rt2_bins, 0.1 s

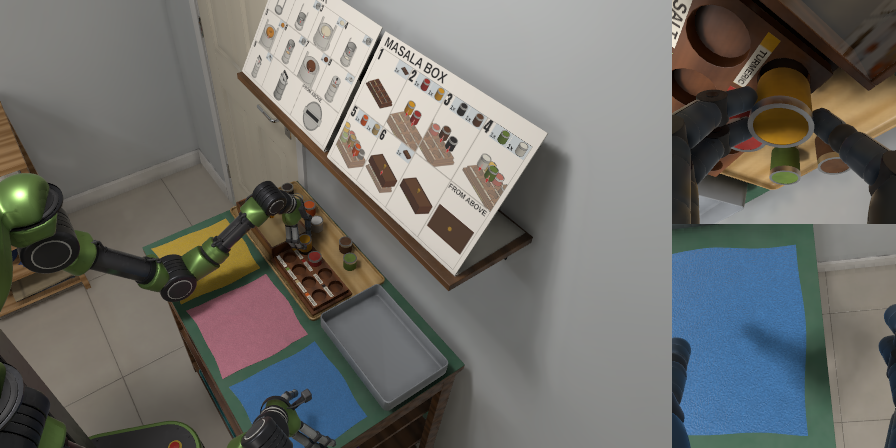R 598 -162 133, 53 21 -82, 37 -93 0, 126, tips 0 -75 146, 12 74 147, -12 74 147. L 680 435 79, 23 -16 -96, 58 81 0, 34, tips 0 25 145, 12 -26 147, -12 -26 147. Base. Camera 554 -700 1343, 14 68 -72, 98 -20 0

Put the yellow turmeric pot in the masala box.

0 128 128 128 128 128 128 0 128 128 128 128 128 128 128 128 128 128 128 125 128 128 128 216 128 128 128 128 128 128 128 128 128 128 128 128
